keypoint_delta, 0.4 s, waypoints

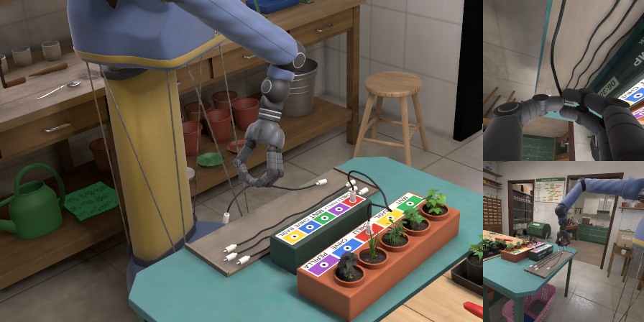R -33 961 1640, -28 87 -41, 83 0 -56, 0, tips 0 -11 160, 15 7 161, -15 4 160. Base. Camera 1878, -3 47 88, 100 7 0

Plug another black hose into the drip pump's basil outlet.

R494503499497501503497501503t500508495i500493496m500495497 B500500500
